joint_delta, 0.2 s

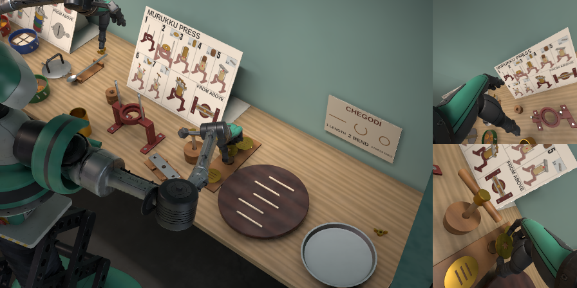R joints 112 100 -119 113 69 -41 5, 454 -459 56, 3 -17 -99, 97 23 -1, 34, tips 15 13 113, 15 79 113, 6 45 63, -10 42 56, -22 42 51. L joints 122 10 -78 87 76 -99 75, 493 -77 379, 0 0 -100, -100 0 0, 96, tips 15 12 123, 21 -106 124, 4 -106 125, -13 -107 122, -28 -104 102. Torso joints 234. Base. Camera -671 -970 1445, 61 30 -74, 40 -91 -4

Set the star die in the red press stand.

R500499500500500500501485t501513498i501490498m500500500r500500500l501499501
